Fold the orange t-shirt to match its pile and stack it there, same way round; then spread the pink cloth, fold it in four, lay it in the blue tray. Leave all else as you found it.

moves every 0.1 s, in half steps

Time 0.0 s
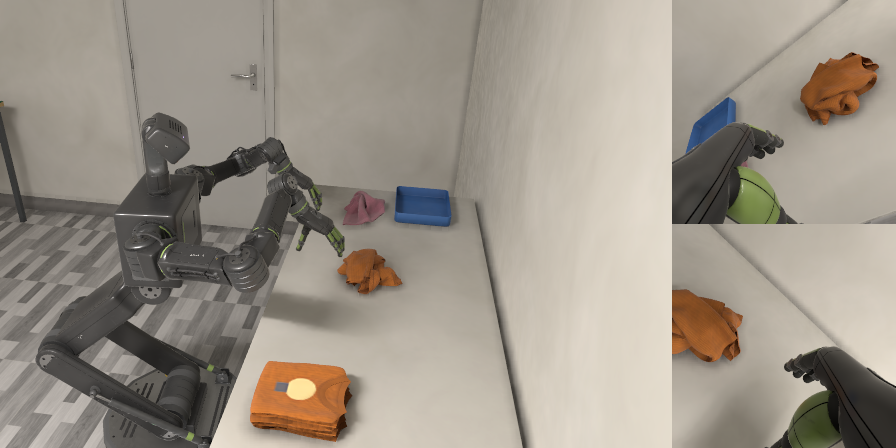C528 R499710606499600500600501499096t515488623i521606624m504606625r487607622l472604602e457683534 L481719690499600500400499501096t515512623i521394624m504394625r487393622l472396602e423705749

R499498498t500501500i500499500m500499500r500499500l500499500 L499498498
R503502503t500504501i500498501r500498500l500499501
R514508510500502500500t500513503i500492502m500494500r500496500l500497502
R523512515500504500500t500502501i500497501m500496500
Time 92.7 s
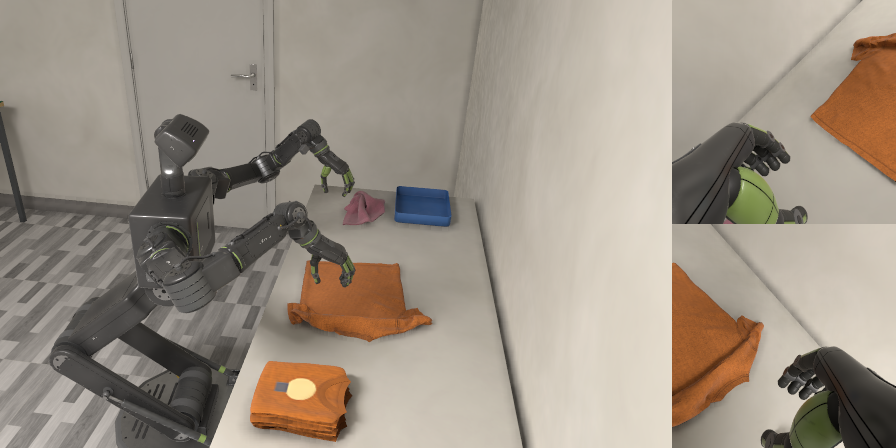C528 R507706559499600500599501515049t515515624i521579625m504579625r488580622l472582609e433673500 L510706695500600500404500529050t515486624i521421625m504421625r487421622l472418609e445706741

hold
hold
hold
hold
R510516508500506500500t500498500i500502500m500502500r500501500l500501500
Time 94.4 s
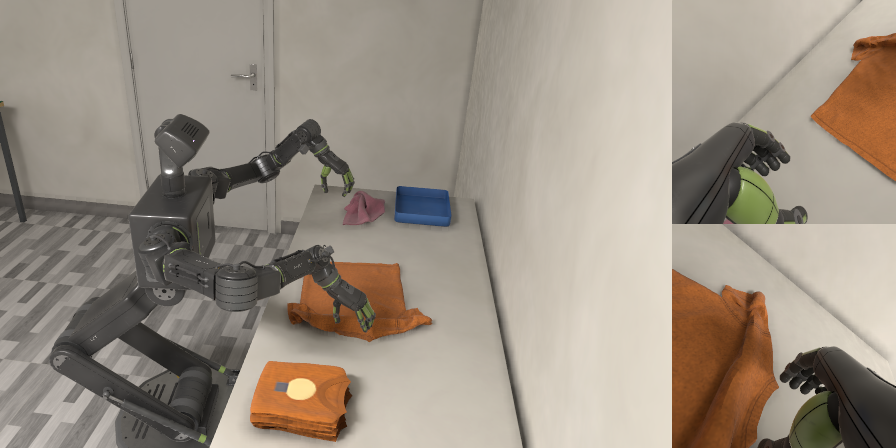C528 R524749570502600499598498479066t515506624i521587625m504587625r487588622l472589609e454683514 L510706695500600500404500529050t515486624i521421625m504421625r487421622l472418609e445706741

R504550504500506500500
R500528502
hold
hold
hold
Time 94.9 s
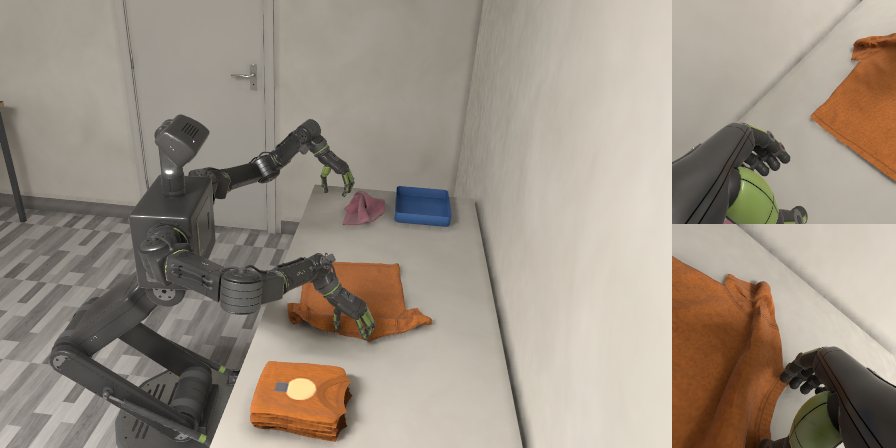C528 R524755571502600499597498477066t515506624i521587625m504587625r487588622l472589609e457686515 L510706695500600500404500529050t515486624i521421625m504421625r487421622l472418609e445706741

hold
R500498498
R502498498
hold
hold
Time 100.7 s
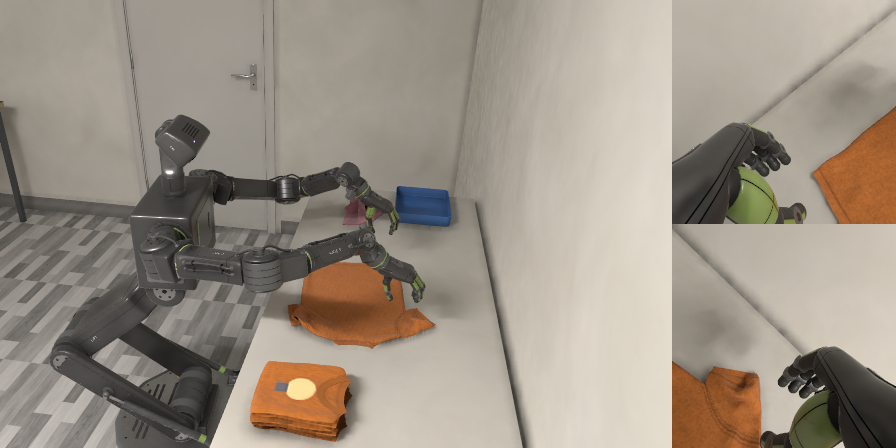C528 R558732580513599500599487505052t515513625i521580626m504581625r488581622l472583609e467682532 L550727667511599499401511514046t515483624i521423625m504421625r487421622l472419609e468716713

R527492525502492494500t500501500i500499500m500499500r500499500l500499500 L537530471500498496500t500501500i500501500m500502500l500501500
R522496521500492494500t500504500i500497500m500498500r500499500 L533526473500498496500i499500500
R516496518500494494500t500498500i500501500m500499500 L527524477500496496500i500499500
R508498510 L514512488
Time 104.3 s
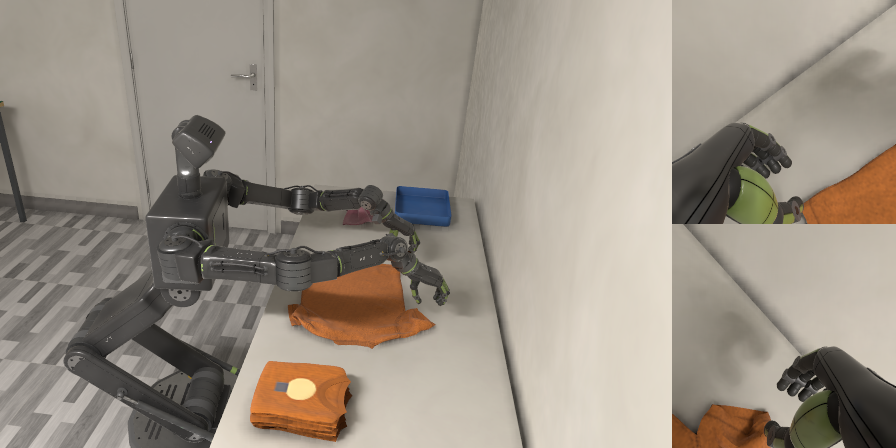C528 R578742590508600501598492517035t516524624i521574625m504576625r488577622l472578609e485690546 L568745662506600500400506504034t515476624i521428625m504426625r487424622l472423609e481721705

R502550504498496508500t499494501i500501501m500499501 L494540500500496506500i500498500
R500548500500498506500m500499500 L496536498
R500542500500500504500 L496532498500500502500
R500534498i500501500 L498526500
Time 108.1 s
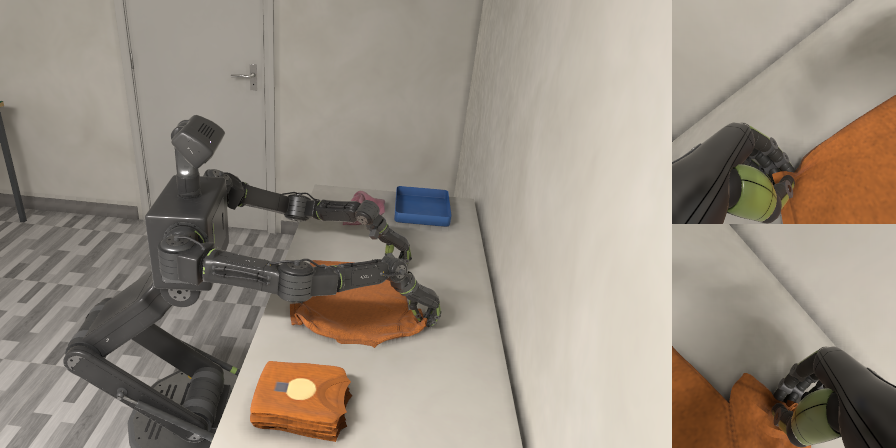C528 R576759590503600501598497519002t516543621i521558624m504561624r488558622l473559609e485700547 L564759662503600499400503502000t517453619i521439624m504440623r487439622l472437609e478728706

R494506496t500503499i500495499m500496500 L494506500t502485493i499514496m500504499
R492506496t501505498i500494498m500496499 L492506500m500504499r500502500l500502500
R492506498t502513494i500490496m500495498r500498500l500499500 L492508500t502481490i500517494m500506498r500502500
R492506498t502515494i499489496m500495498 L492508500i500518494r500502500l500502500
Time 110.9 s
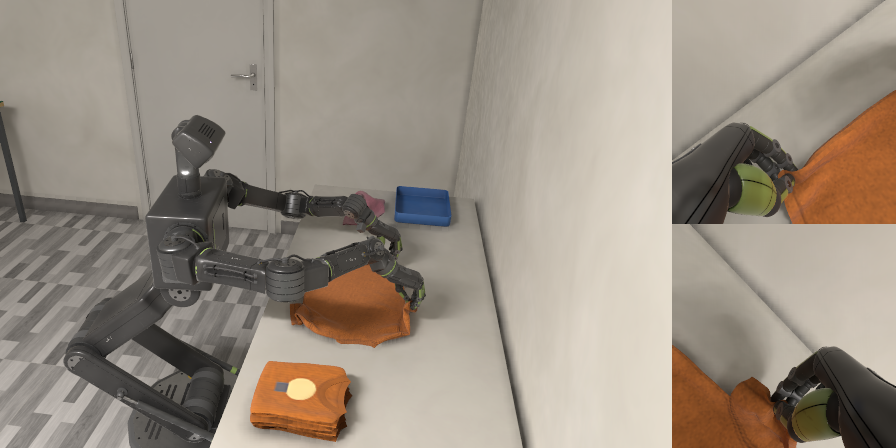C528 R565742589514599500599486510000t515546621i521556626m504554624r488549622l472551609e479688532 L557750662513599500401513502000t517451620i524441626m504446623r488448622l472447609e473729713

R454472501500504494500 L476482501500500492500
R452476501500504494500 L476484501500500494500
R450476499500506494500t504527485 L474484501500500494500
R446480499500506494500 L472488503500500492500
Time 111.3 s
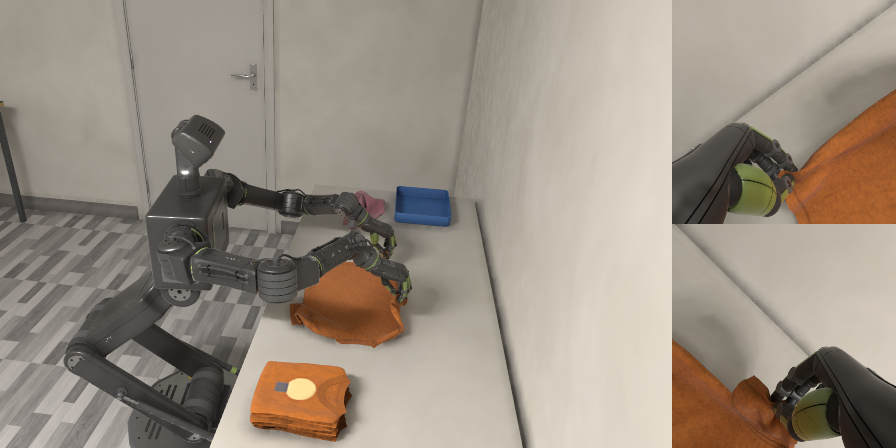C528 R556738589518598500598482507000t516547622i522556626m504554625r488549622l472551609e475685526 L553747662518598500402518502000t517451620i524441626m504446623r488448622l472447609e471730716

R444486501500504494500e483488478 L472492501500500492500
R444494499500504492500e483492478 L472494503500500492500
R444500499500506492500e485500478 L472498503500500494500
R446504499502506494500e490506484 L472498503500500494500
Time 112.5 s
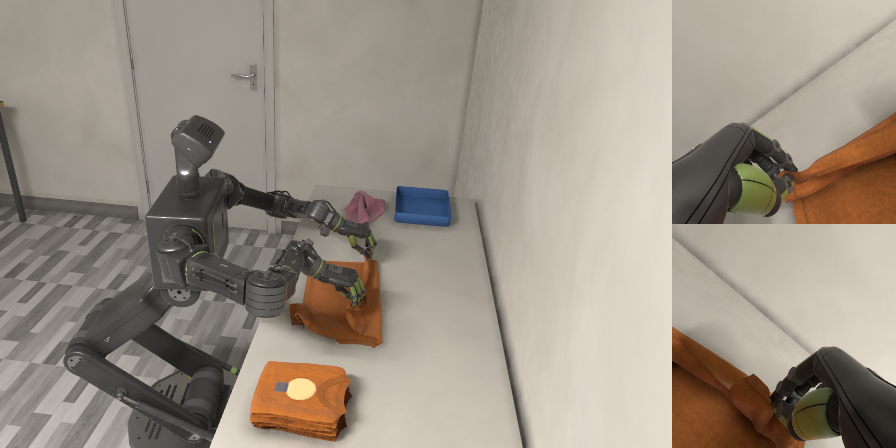C528 R524743589536593497593464494000t516547622i522556626m504554625r488549622l472551609e470690518 L538749663536593499407536502000t517451620i524441626m504446623r488448622l472447609e458737726

R482532500500506492500e510520510 L490514500500500494500
R486534500500506494500e510520512 L492514498500500492500e486504508
R488534500500504494500e508526508 L492516500500500494500
R492524500e506516508 L494510500500500496500
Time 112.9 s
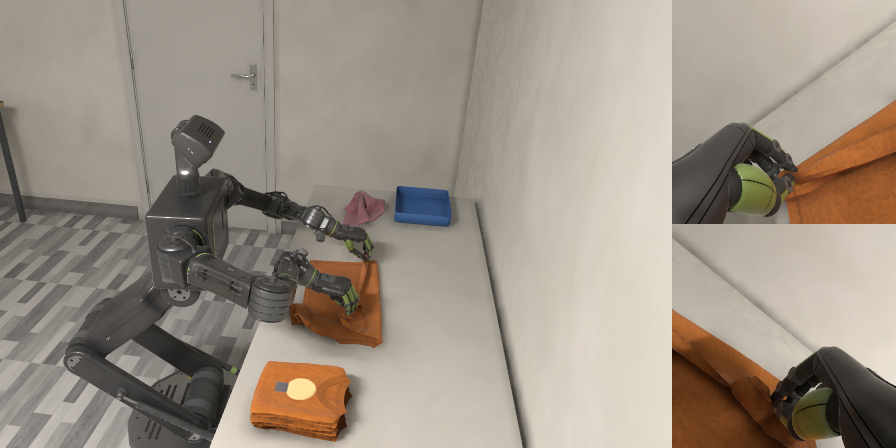C528 R521751589541591495591459491000t516547622i522556626m504554625r488549622l472551609e472695520 L536753663541591499409541502000t517451620i524441626m504446623r488448622l472447609e455738728

Re502510504 L496506500
hold
hold
hold
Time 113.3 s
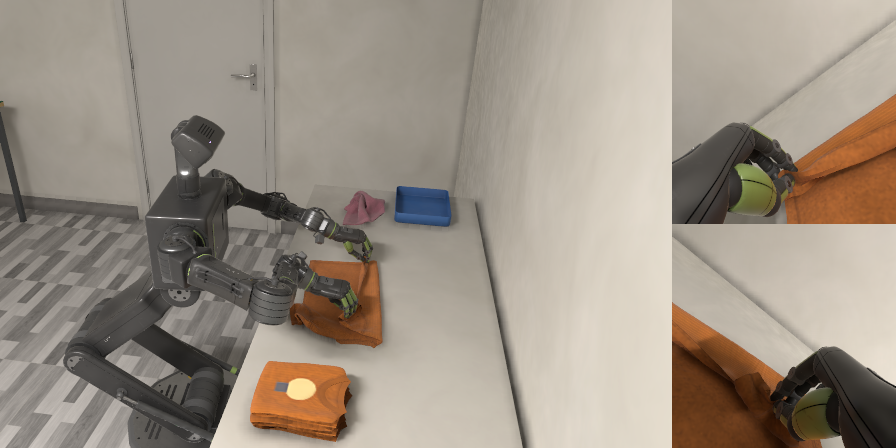C528 R521752589541591495591459491000t516547622i522556626m504554625r488549622l472551609e473696520 L536754663541591499409541502000t517451620i524441626m504446623r488448622l472447609e454739728

hold
R504488498 L504488498
R508478498500502498500 L508478498500500498500
R508476498 L510478500
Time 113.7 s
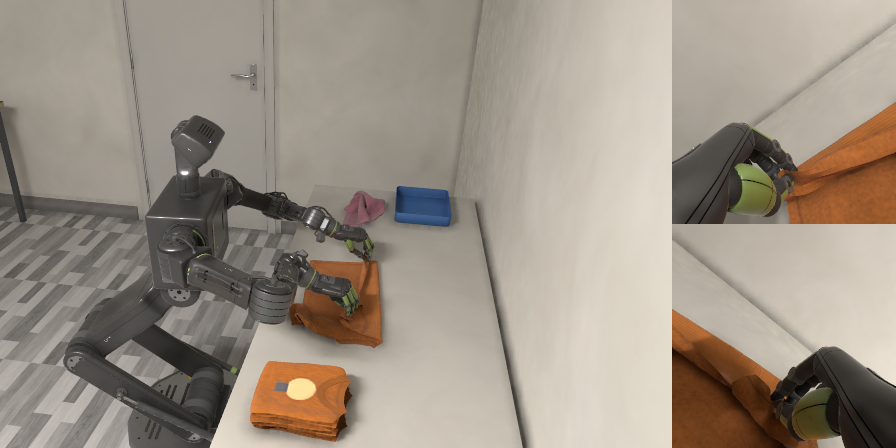C528 R522751589541591495591459491000t516547622i522556626m504554625r488549622l472551609e472695520 L537752663541591499409541502000t517451620i524441626m504446623r488448622l472447609e456738728

R508480498 L510482500
R508486498502500498500 L508486500502500498500
R506494498 L508492500
R504504498e502494504 L506502498
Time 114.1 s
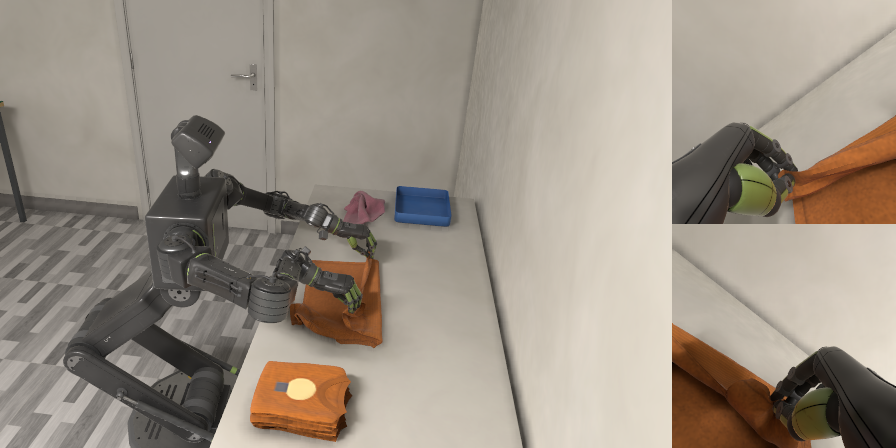C528 R524747589542590495590457490000t516547622i522556626m504554625r488549622l472551609e472694519 L539749663542591500409542502000t517451620i524441626m504446623r488448622l472447609e457737727

R502512500e504498506 L504508498
R500516500e502510502 L504514500
R498520500 L502516500
R498512500
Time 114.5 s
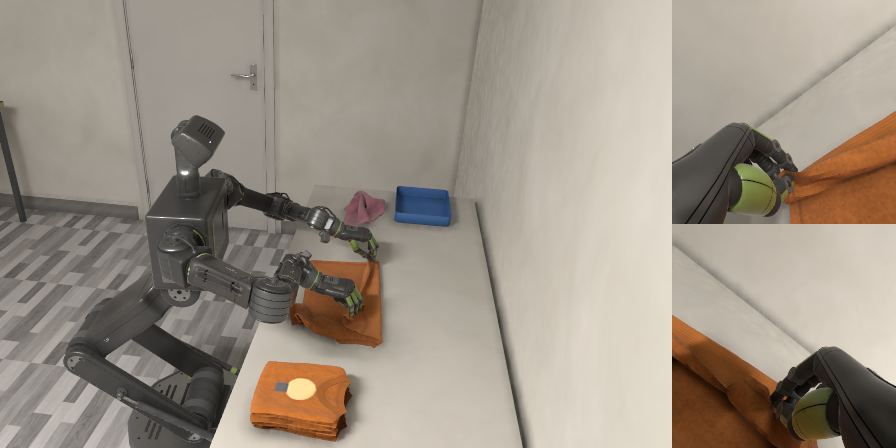C528 R524751589542591495590458490000t516547622i522556626m504554625r488549622l472551609e473696520 L541752663542591500409542502000t517451620i524441626m504446623r488448622l472447609e457738726

L498500500
hold
hold
R490496500 L490498500
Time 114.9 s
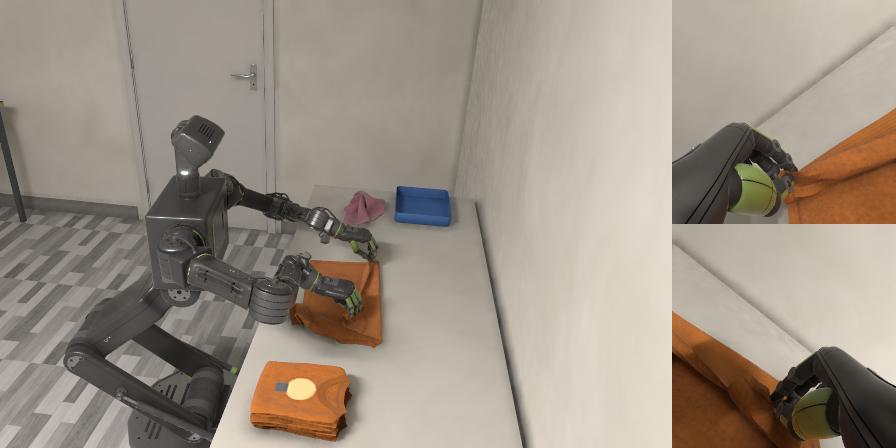C528 R524752589542590495590457490000t516547622i522556626m504554625r488549622l472551609e473696520 L540753663542591500409542502000t517451620i524441626m504446623r488448622l472447609e457738726

R480496500 L482496500498500500500
R476496501 L480496500
R480496500500500500500 L482498500
R488496500 L488498500
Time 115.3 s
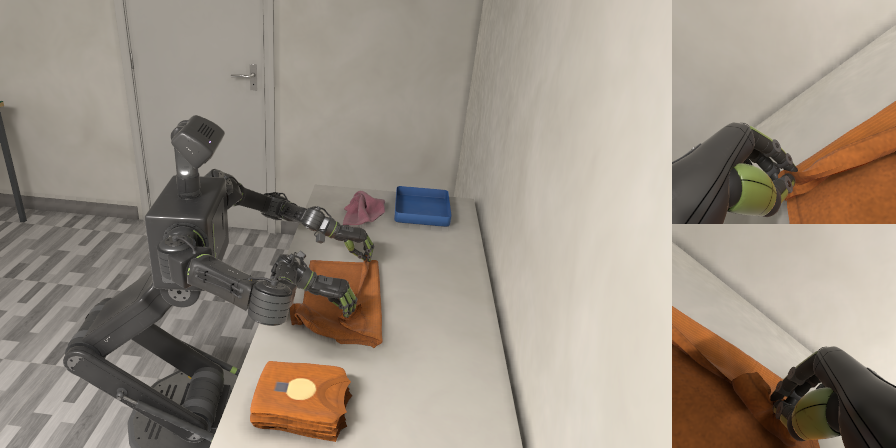C528 R520751589542590496590457490000t516547622i522556626m504554625r488549622l472551609e472697520 L537752663542591499409542502000t517451620i524441626m504446623r488448622l472447609e455739728

hold
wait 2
R496498500t504526485i497478490 L496496498t502477487
Rt503518491i498484493m501494497r500502500l500503500 Lt501485493i496516494m500503499r500498500l500498500
R494496500t501501499i498495497m500501499r500507500l500506500 L496494500t499501500i497507497m500498500r500494500l500494500
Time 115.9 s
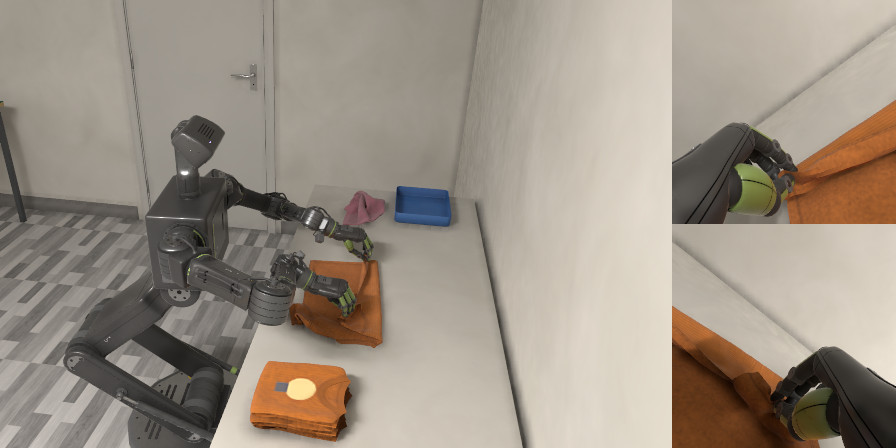C528 R520751589542591495590458490000t516547622i523556626m504554625r488549621l472551609e472697520 L536752663542591499409542502000t517451621i524441626m504446623r488448622l472446609e455739728

Rt499488502i498503499m500506500r500508500l500510500 L496494500t498516503i497499499m500492501r500490500l500493500
R496496498t499484503i498506499m500508501r500511500 L496494500t498519504i498498499m500491502l500494500
R496496498t500484503m500507501l500507500 L494496500t499519504i499496500m500492502r500494500l500493500
R494496500t500490501i500506500m500505500r500507500l500507500 L494496500t500509501i500495500m500495501r500496500l500493500
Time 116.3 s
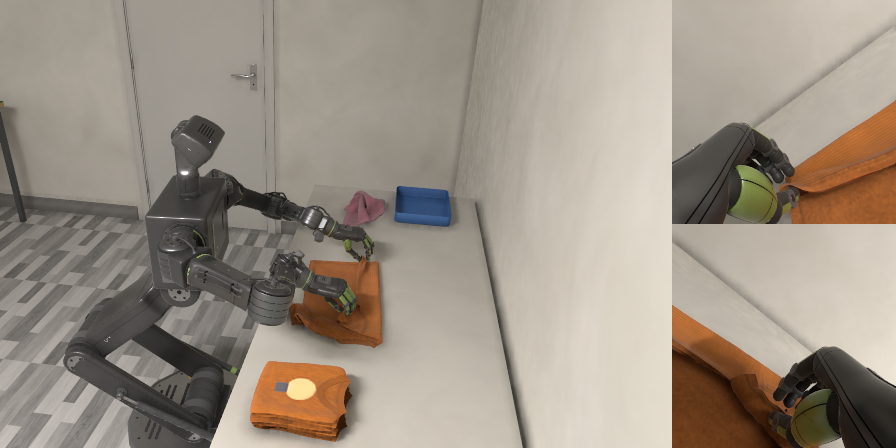C528 R519751589542591495590458490014t515532624i521561625m504562625r488561621l472561609e472696519 L536752663542591499409542502016t515468624i521439625m504437625r488438622l472438609e454738728

R494496500t500494500i500505500m500505500r500506500l500508500 L496496498t500505500i500495500m500496500r500494500l500493500
R496496500i500504500r500505500 L496496498
R496496500t500496500i500505500m500505500r500506500l501505500 L496496500t500504500i500495501m500496500r500495500l500495500
R496496500 L496496500i500497500
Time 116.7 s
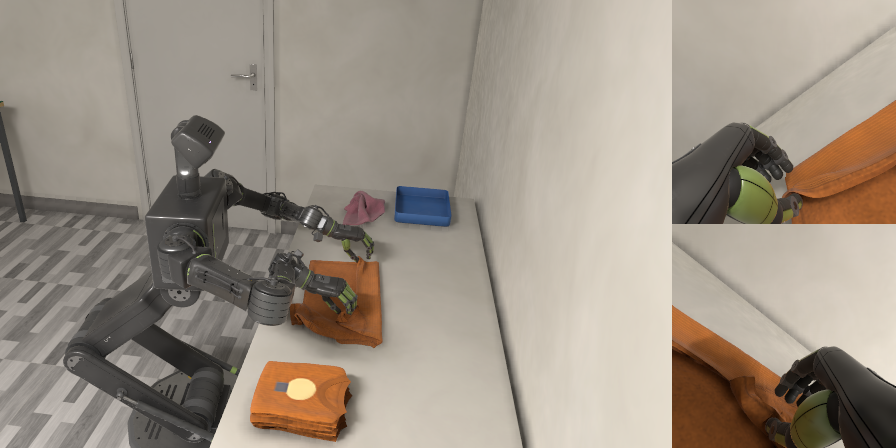C528 R518750589542591495590458490024t515527624i521566625m504566625r488567621l472569609e472696519 L535751663542591499409542502024t515473624i521434625m504434625r487433622l472431609e454738728

R496496500 L494494500
Rl500501500 Li500499500
hold
R498498498
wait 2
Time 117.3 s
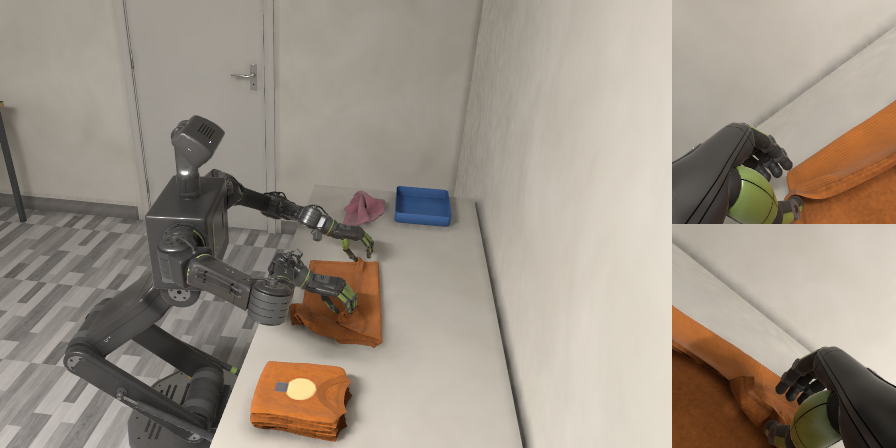C528 R518750589542591495590458490030t515524624i521569625m504569625r488570621l473572609e472696519 L534751663542591499409542502030t515476625i521431626m504431626r487430622l472428609e454738728

hold
R490476500500500504500t500497500i500503500m500503500r500502500l500503500e498478496 L492476500500500504500t500503500i500498500m500497500r500497500l500497500e502500500
R482452498500498508500t500495500i500505500m500505500r500505500l500505500e492462492 L484454500500500506500t500505500i500495500m500495500r500495500l500495500e516476504
R478438497500498510500e486456486 L478440503500500510500
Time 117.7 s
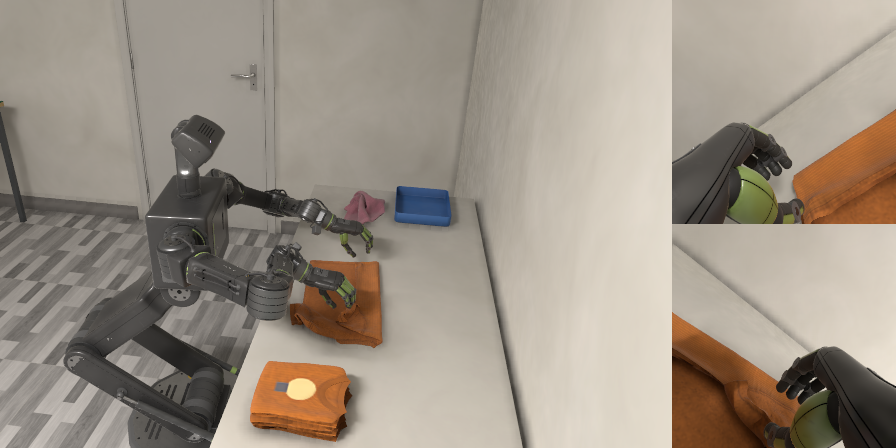C528 R516744589539592496592461490037t515521624i521573625m504573625r488573621l473575609e471692518 L532745664539592499408539502037t515479624i521427626m504427626r487427622l472424609e456736729

R476434495500498514500 L472436505502502516500
R476432493500496520500 L466432507502506520500
R476434489503492526500 L462434509503508524500
R476440485503492526500 L456436509501508526500
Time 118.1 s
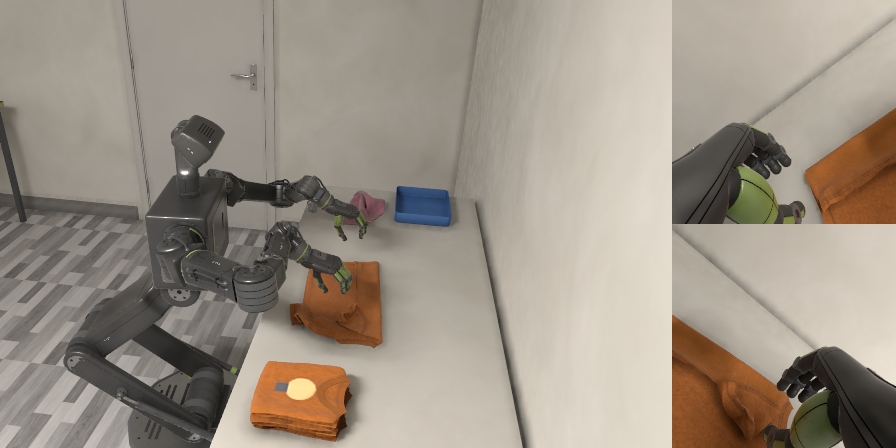C528 R511731587526597498596474493039t515519624i521574625m504574625r488575621l473576609e466683513 L526732665527596499404527506040t515481624i521426626m504426626r487425622l472423609e461727729

R476446481501492524500 L454440509501506524500
R480454480501494522500e467470477 L456448509503506522500
R484462482502496518500 L460460509502506518500e512458504
R490478488500498510500 L476476507500504512500e504470508
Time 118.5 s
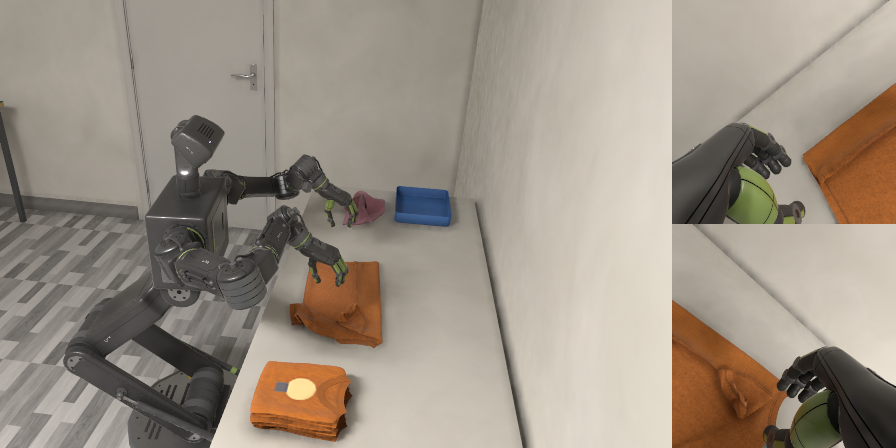C528 R506721583510600500599490497040t515519624i521574625m504574625r488575621l473576609e459677509 L516722667511599499401511511040t515481624i521426626m504426626r487425622l472423609e465718730

R494492496500498504500 Le500488504
R498498500
hold
hold
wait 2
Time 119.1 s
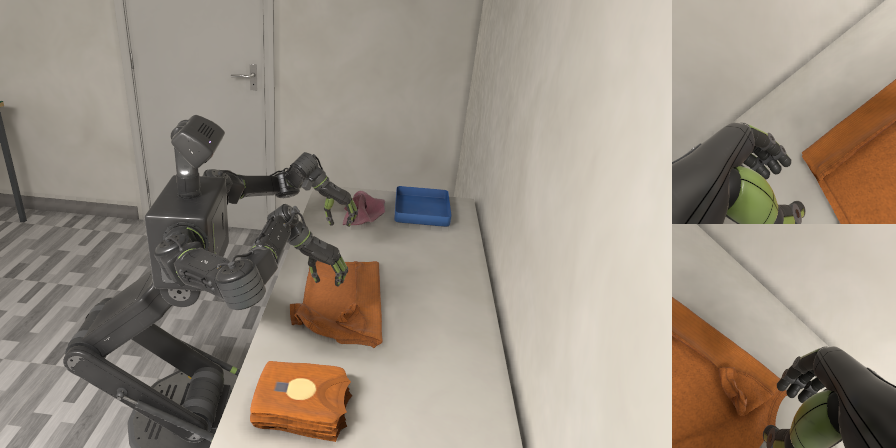C528 R505721583508600500600492498040t515519624i521574625m504574625r488575621l473576609e458676508 L515721667508600499401508511040t515481624i521426626m504426626r487425622l472423609e465717730

R496500502
hold
hold
hold
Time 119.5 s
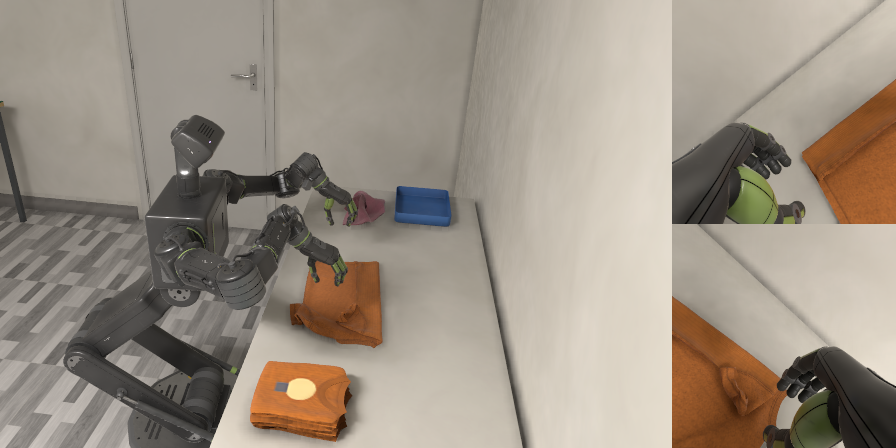C528 R505721583508600500600492498040t515519624i521574625m504574625r488575621l473576609e458676508 L515721667508600499401508511040t515481624i521426626m504426626r487425622l472423609e465717730

B496500500
B484500500
B469500500
R488492498 L486492500 B456500499
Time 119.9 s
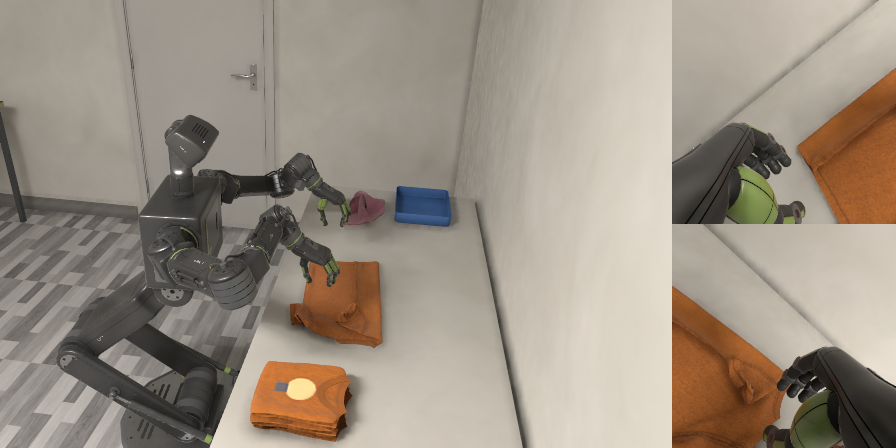C528 R497721583508600500600492498040t515519624i521574625m504574625r488575621l473576609e451676508 L507721668508600499401508511040t515481624i521426626m504426626r487425622l472423609e458717731

B449500499
B450500500
B459499500
B473499499
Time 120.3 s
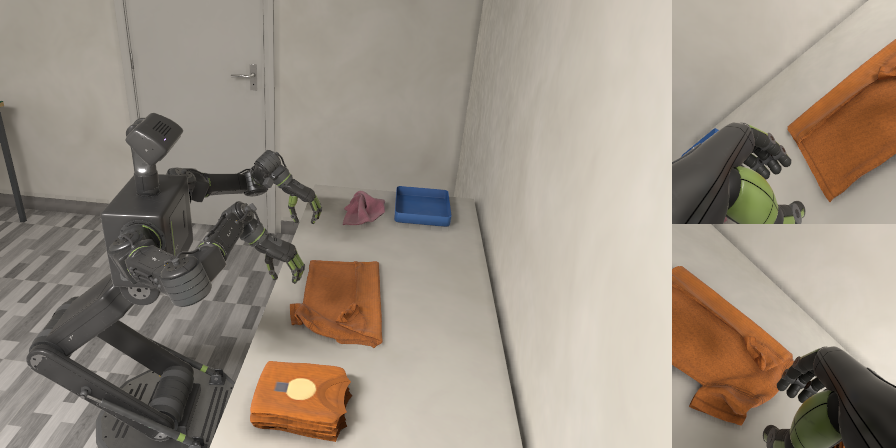C528 R474720583509600500600491498040t515519624i521574625m504574625r488575621l473576609e430676509 L484720668509600499401509511040t515481624i521426626m504426626r487425622l472423609e438717731

B489500500
hold
hold
hold
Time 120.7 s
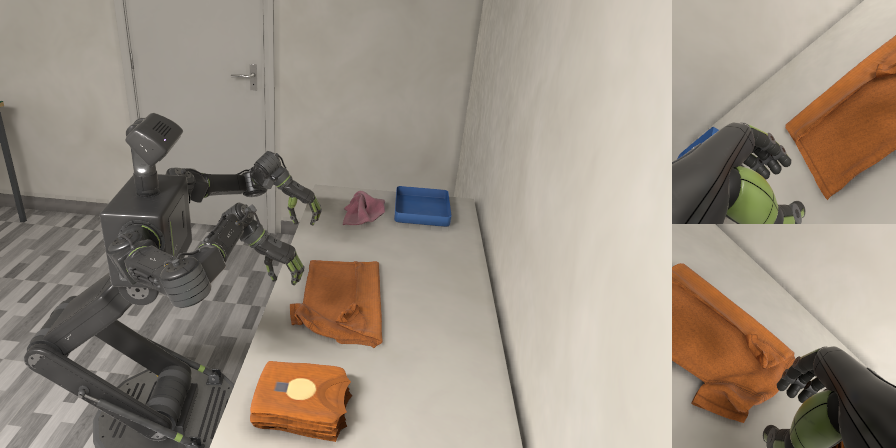C528 R476721583508600500600492498040t515519624i521574625m504574625r488575621l473576609e427677509 L485721668508600499401508511040t515481624i521426626m504426626r487425622l472423609e435717731

hold
hold
hold
hold
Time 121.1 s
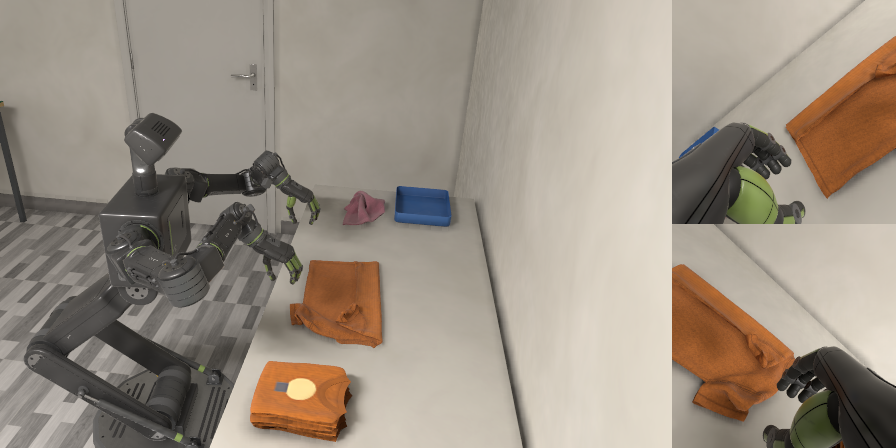C528 R475721583508600500600492498040t515519624i521574625m504574625r488575621l473576609e427676509 L484720668509600499401509511040t515481624i521426626m504426626r487425622l472423609e435717731

hold
R516506500500504502500t501504500r500498500l500499500 L498504500i500501500
R534512501500508502500t501510499i500497500m500498500r500496500l500496500 L498510498500498502500t500499500r500501500l500501500
R546516503500512502500t501506499i500498500m500499500r500496500 L500514498
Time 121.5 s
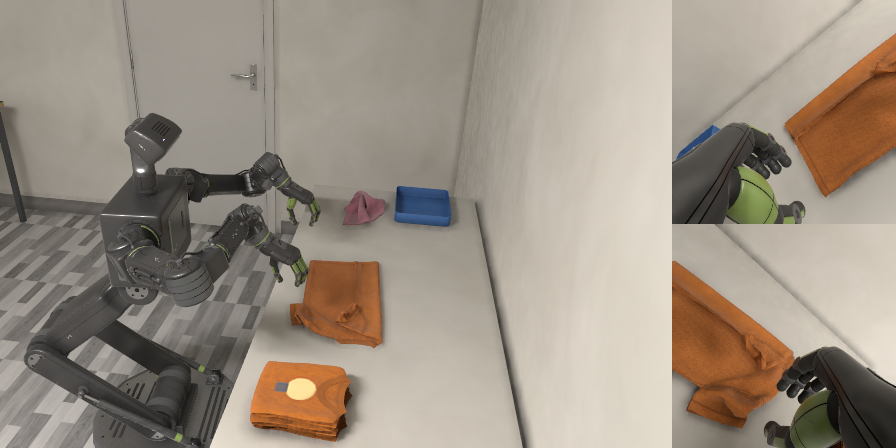C528 R479722583507600500600493495035t515523624i521574625m504574625r488573621l473575609e429677510 L484722668508600499401508511040t515481624i521426626m504426626r487426622l472423609e435718731

R552518503500514504500t501514497i500492499m500495499r500495500l500495500 L502514498500498502500i500501500m500501500
R554520503502514504500t499500500i500496500m500495500 L502516498500498502500
R558520503502514504500t499499501i500497500r500495500l500495500 L502518498500498502500t500498500i500501500r500501500l500501500
R562524502500516504500t499497502i500498501m500496501e531506533 L502518498500498502500t500499500m500501500
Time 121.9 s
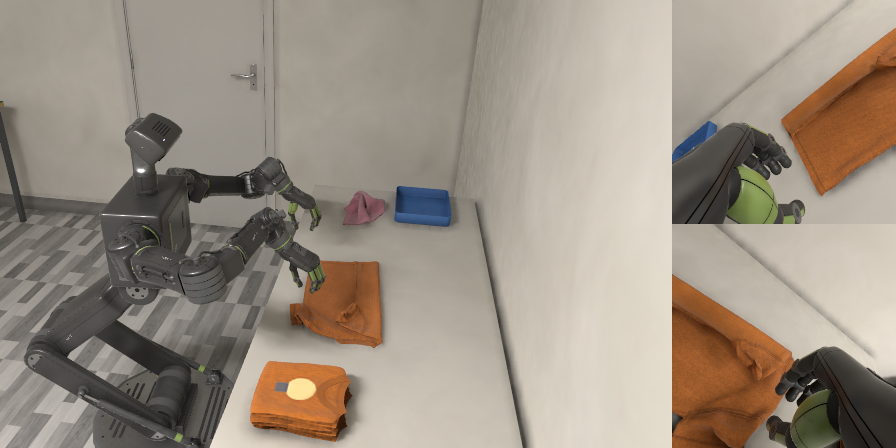C528 R493728584503600500599497483025t515528624i521568625m504568625r488567621l473569609e436680516 L485727667506600499401506509037t515479624i521427626m504427626r487427622l472425609e434719731

R564524504500516504500t500501501i500497500m500496500r500495500l500495500e533504539 L502518496500498504500t500499500i500501500r500501500l500501500
R566524504500518502500t500503500i500496500m500495500r500496500e533512539 L504520496502498504500m500501500l500501500
R570526504502518502500t500505500i500495500m500495500r500495500l500495500e535516545 L504520496502496502500t500499500i500501500r500501500l500502500
R576526506502520502500m500495500e535514551 L504520496500496502500t500494499i500503499m500502499r500501500
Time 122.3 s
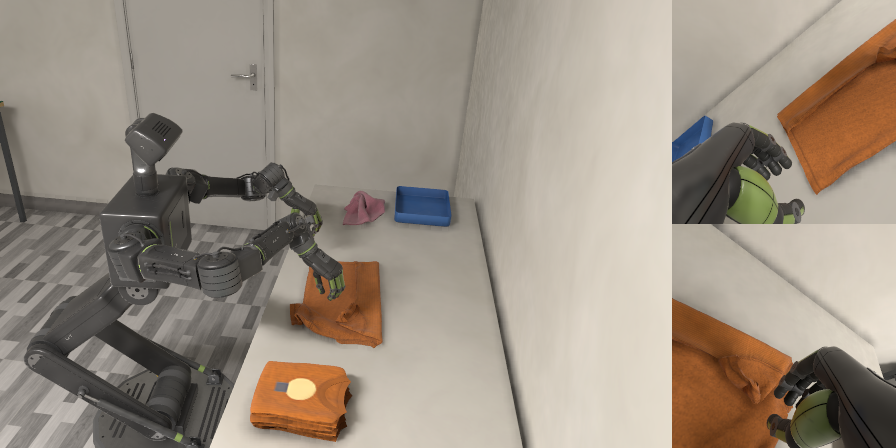C528 R508734585499600500595501470015t515532624i521563625m504562625r488561621l472563609e443682525 L486731667503600500400503507035t515478624i521428625m504428625r488428622l472426609e435721730

R580522508500522500500t500504500i500496500m500495500r500495500l500495500e538514561 L506520496500496502500t500499500i500501500m500501500r500502500
R580522510500522498500t500504500i500495500m500495500e536516565 L506522494500496502500t500495499i500503500m500502500l500501500
R574522510500522498500t500504500i500495500m500495500r500495500l500495500 L506520494500496502500t500501500i500499500m500499500r500502500l500501500
R556526509500520498500t500504500i500495500m500495500r500495500l500495500 L506516494500496504500t500495499i500502499m500501499r500501500
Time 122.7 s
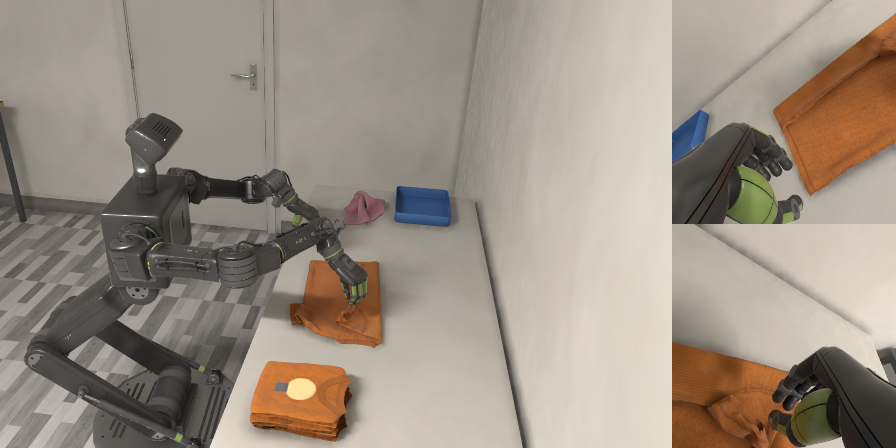C528 R525740587499600500589501454005t515537624i521557625m504556625r488556622l472558609e451685539 L488736666501600500400501504030t515475624i521430625m504429625r488430622l472427609e435724728

R536528505500518498500t500505500i500495500m500495500r500495500l500495500 L504514494500496502500t500501500i501500500m500501500
R516536504500512498500t500505500i500495500m500495500r500496500l500496500 L502514494i500500501
R502542502t500505500i500495500 L502512494t500503501i500500501
R498548502t501510497i500494498m500497499 L502510496500500500500
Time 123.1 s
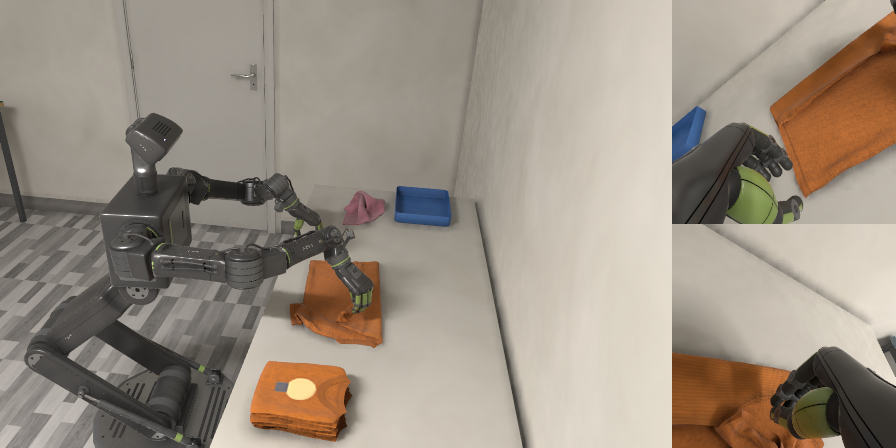C528 R529749588499600500585501448000t515541625i521553626m504551626r488551622l472553609e454690546 L489740665500600500400500502030t515476624i521431626m504430625r488430622l472428609e435725727

R496546500t502522491i499487495m500494497 L502506496
R496528500 L500502496
Rt502514494i499490496m501496498 L498500498
Rt501503499i499496499m501499500
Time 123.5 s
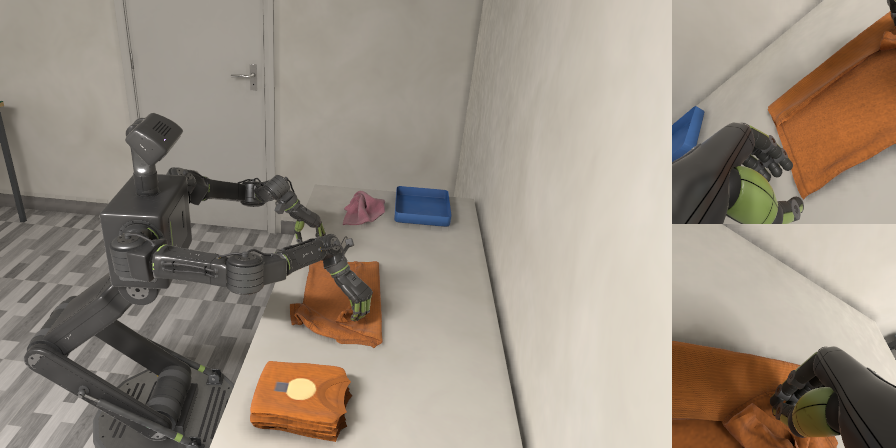C528 R529754589500600500586500448000t515545624i522552626m504549625r488551622l472553609e454694546 L489741664500600500400500502031t515476625i521431626m504430625r488430622l472428609e435726727

Rt500499499i500497499m501500500
Ri500497499
hold
R500498498t500503499
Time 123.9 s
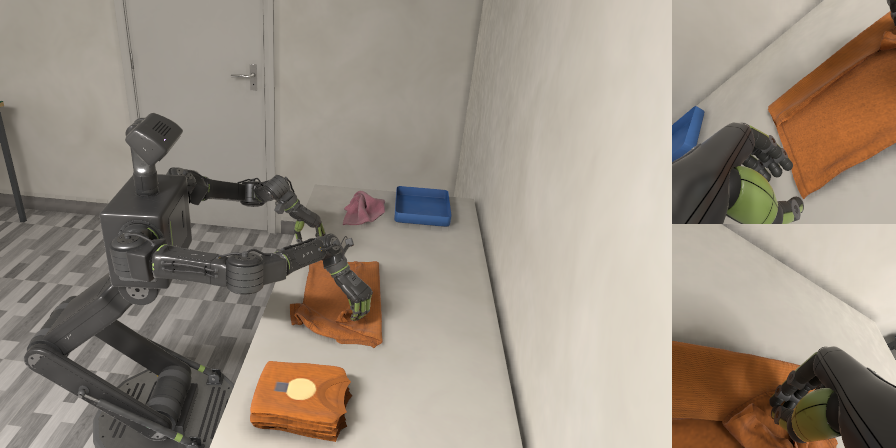C528 R529754589500600500586500448000t515542623i522552626m505550625r488551622l472553609e454694546 L489741664500600500400500502031t515476625i521431626m504430625r488430622l472428609e435726727

Rt500504499m499500500
hold
hold
R492498502
R486498506
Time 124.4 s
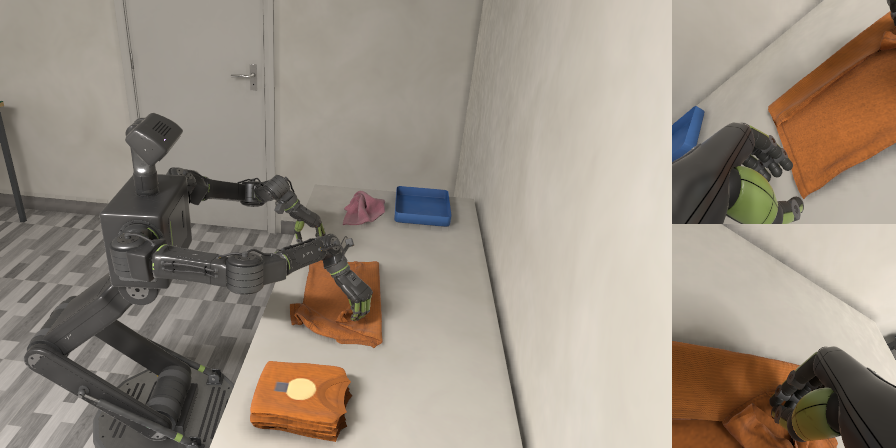C528 R528754589500600500586500448000t515542623i522552626m504550625r488551622l472553609e454694546 L489741664500600500400500502031t515476625i521431626m504430625r488430622l472428609e435726727

R482496508e500492500
R480498508
R476498511i499497499
R476500513
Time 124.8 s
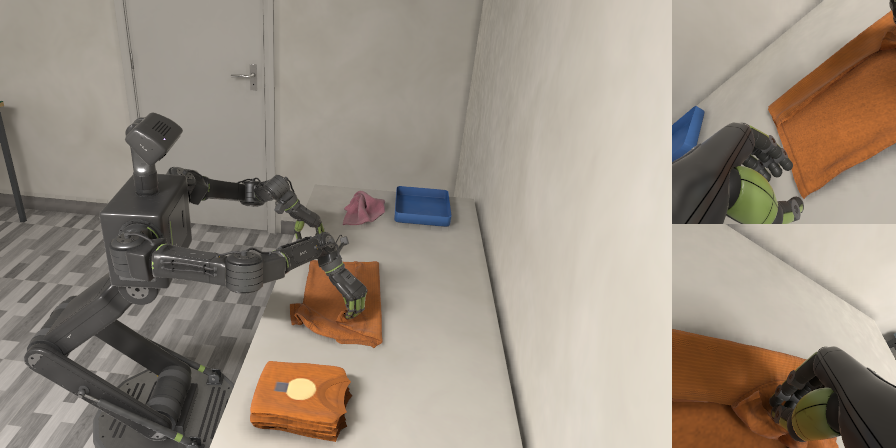C528 R525754591500600500586500448000t515542623i522552626m504550625r488551622l472553609e454693545 L489741664500600500400500502031t515476625i521431626m504430625r488430622l472428609e435726727

R476498513t502516494i499491496m501496498r500496500l500496500
R474500513t504528486i498484492m501492496
R472500513t505534482i497480490m501490495
R472500515
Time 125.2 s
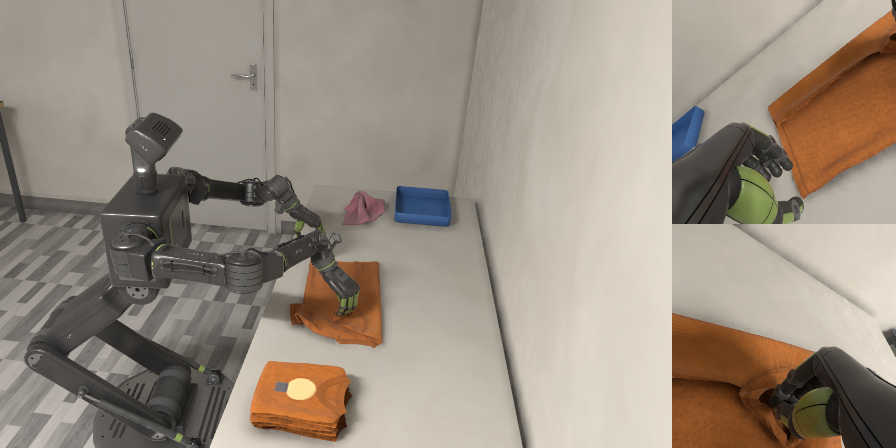C528 R519754594500600500586500448000t514548622i523551625m504549625r488548622l472549609e454693544 L489741664500600500400500502031t515476625i521431626m504430625r488430622l472428609e435726727

R472498515500502500500t505528484i496481491m501491495
R470498517
R470498517e500492504
R472500515i497479490
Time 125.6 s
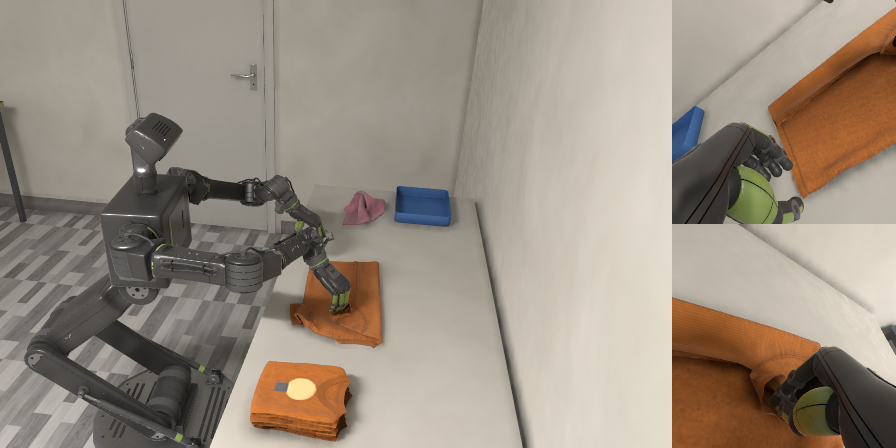C528 R514755597500600500585500448000t514550621i522552626m503548624r488547622l472549609e454692545 L489741664500600500400500502031t515476625i521431626m504430625r488430622l472428609e435726727

R474498513
R476496511t506527484
R478494509t504511495i498488495m502497498r500504500l500504500
R482492506t502505497i499492497m502499499
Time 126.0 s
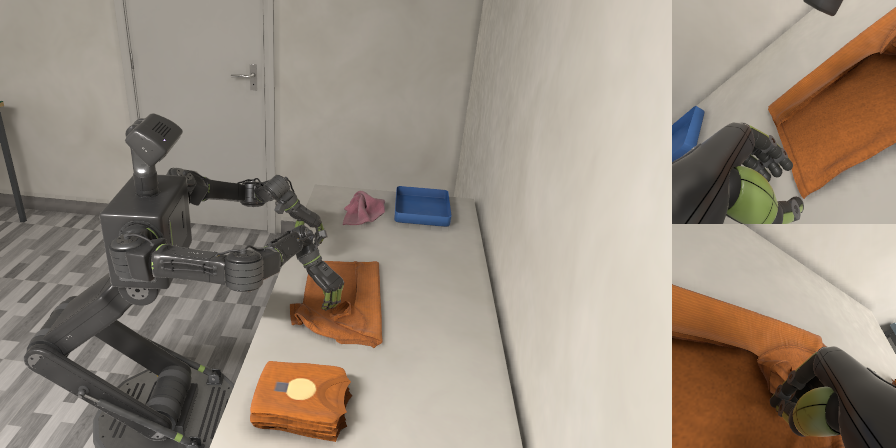C528 R508754601500600500585500448000t513550622i521552626m503548624r488548622l472550609e454691545 L489741664500600500400500502031t515476625i521431626m504430625r488430622l472428609e435726727

R484484504t502501499i500494499m501500500r500503500
R486478504t500499499i501495499
R488478502t500497500i500497499m500501500
R490480500t499497500m500501501
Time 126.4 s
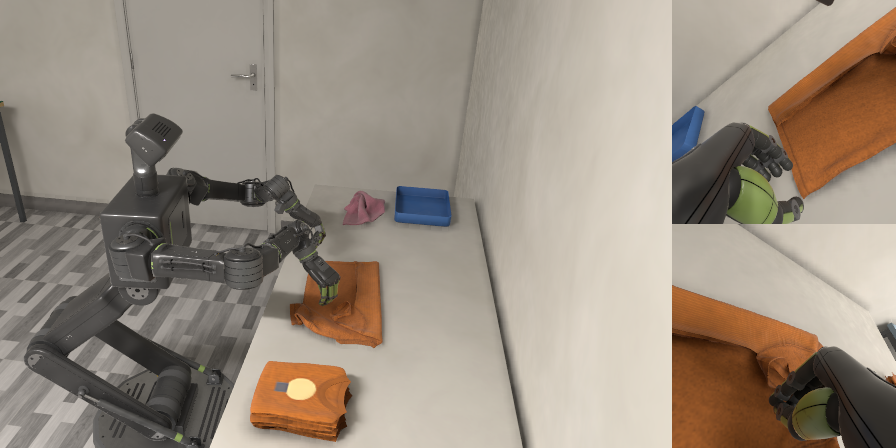C528 R505751602500600500585500448000t514547622i523553626m504548625r488551622l472553609e453690545 L489741664500600500400500502031t515476625i521431626m504430625r488430622l472428609e435726727

R494486498
R496494498i500498500m499502501
hold
hold
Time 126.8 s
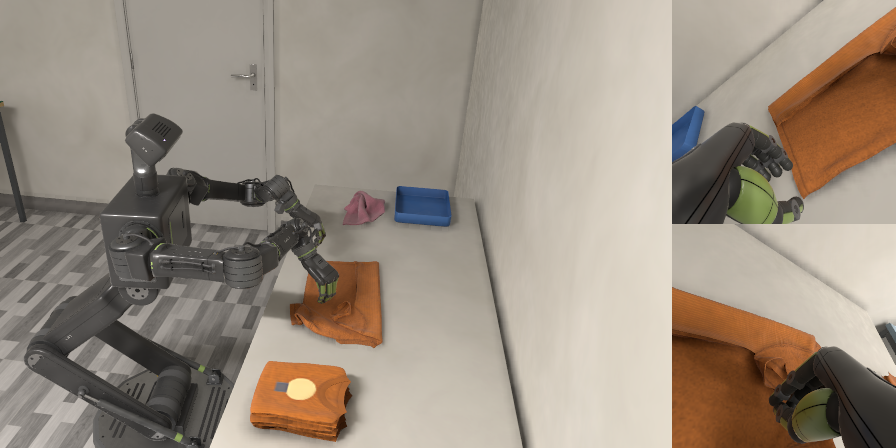C528 R505749602500600500585500448000t514546621i523553626m503549625r488551622l472553609e453689544 L489741664500600500400500502031t515476625i521431626m504430625r488430622l472428609e435726727

R486480496500494500500
R470462493500488500500t500496500i500501500m500503500r500502500l500502500
R460454489500486500500t500489501i501508501m499509501r500508500l500506500
R452458487500484500500t500488501i500509501l500507500e481468462
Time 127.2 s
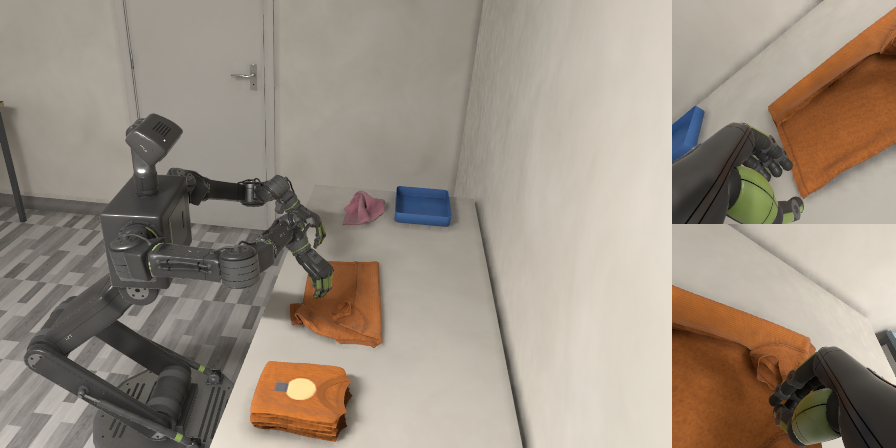C528 R501744601500600500588500453000t514543622i523553626m503552625r488552621l472554609e451686540 L489741664500600500400500502031t515476625i521431626m504430625r488430622l472428609e435726727

R446472485500482500500t500485501i500515501m500513500r500508500l500510500
R442486485500484500500t500493501i499507500m501507500r500506500
R438496486500486500500t501492501i499507499m501508500r500509500l500508500
R438498488500486500500m501505500l501507500
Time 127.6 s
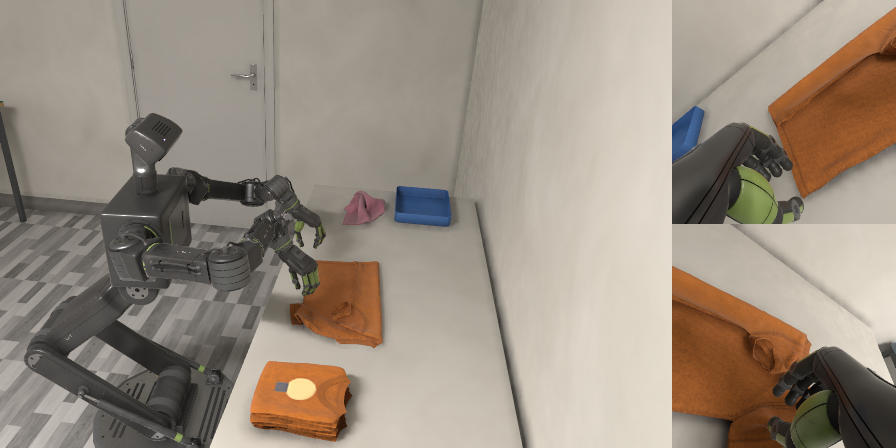C528 R489739598501600500593500464021t514529623i523566627m503564626r488562621l472565609e447682531 L489741664500600500400500502031t515476625i521431626m504430625r488430622l472428609e435726727

R442500487500488502500t501495501i499504499m501505500r500506500l501506500
R452500489500490502500
R472498493t500499501r500502500
R490498498t500501500i499500499m500500499
